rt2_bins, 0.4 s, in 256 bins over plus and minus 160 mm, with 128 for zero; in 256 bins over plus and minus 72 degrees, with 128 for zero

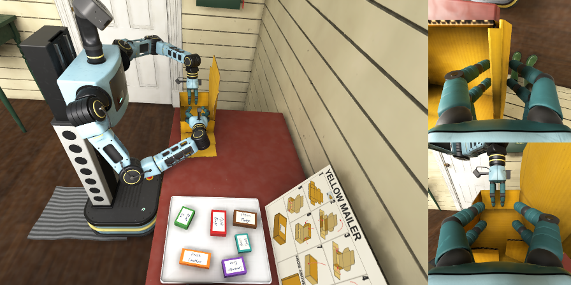R 444 45 879, -9 99 -9, 100 9 0, 46, tips 18 -31 131, 19 31 131, -19 31 131, -19 -32 131. L 420 236 810, 2 -22 -97, -9 97 -22, 27, tips 19 22 129, 19 -21 130, -19 -21 130, -19 20 129. Base. Camera 438 -902 1594, 8 71 -69, 100 -4 8

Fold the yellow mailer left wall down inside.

0 128 128 128 128 128 128 149 128 128 128 128 128 128 128 128 128 128 128 128 127 133 131 102 126 128 250 128 121 127 128 136 126 128 136 126 128 120 126 128 128 128
